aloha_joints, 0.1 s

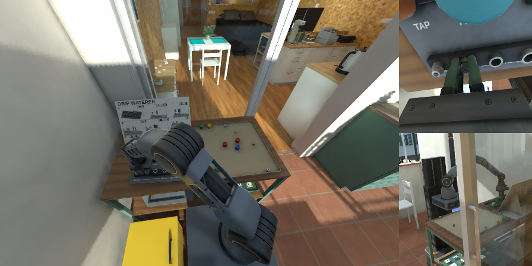R joints -51 42 90 0 47 54, 385 396 50, 0 1 -100, -5 -100 -1, 13. Torso joints 486. Base. Head -7 47. Camera 19 157 693, 68 -8 -73, -12 -99 0
[-0.884, 0.737, 1.569, 0.001, 0.827, 0.935, 0.13, 0.486, 0.000, 0.000, 0.000, -0.123, 0.819]

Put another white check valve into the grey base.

[-0.883, 0.738, 1.569, 0.002, 0.827, 0.934, 0.26, 0.486, 0.000, 0.000, 0.000, -0.123, 0.819]
